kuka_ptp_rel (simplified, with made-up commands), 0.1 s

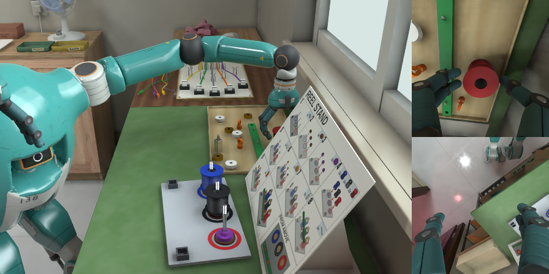R joints 163 85 -83 111 132 -111 -23, 379 -223 280, 0 0 -100, 0 100 0, 126, tips 0 -75 146, 12 74 147, -12 74 147. L joints 114 90 -80 63 -79 91 41, 572 536 44, 1 0 -100, 76 66 1, 66, tips 0 42 142, 12 -41 143, -12 -41 143. Torso joints 291. Base. Camera 1009 -551 628, -49 74 -46, 84 54 -2

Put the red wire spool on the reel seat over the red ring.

L: PTP_REL {A1 -0.25, A2 0.00, A3 -0.03, A4 0.19, A5 0.05, A6 -0.31, A7 0.12}
L: GRIP(66.0)
